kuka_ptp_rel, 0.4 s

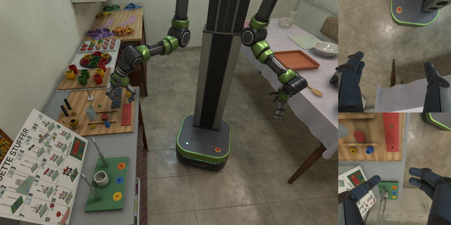R joints 24 0 100 -22 -60 -131, 505 -436 189, 21 3 -98, -42 91 -6, 57, tips 0 -38 136, 12 37 137, -12 37 137. L joints 47 -18 90 -28 -101 -45, 171 390 24, 0 0 -100, -100 0 0, 126, tips 0 75 145, 12 -74 147, -12 -74 147. Torso joints 816. Base. Camera 1126 -5 809, -68 -20 -70, -27 96 -2

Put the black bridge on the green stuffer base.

R: PTP_REL {A1 10.37, A2 -2.66, A3 -2.51, A4 1.55, A5 7.06, A6 -8.21}
